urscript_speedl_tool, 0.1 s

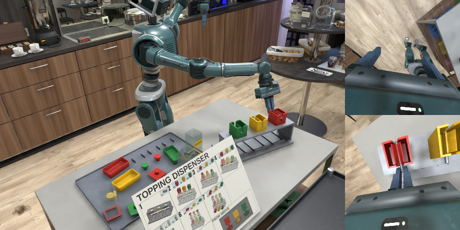R 434 676 1157, 18 92 -35, -92 2 -40, 6. L 189 401 1884, 0 100 0, -18 0 -98, 110. Base. Camera 831, -3 50 86, 100 6 0

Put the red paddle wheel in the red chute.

speedl(in_tool([-0.007, 0.001, 0.018, 0.00, 0.00, 0.00]), a=5) # right
rq_move(254) # right
speedl(in_tool([0.000, 0.000, 0.000, 0.00, 0.00, 0.00]), a=5) # left
rq_move(0) # left
set_base([0.000, 0.000, 0.00])
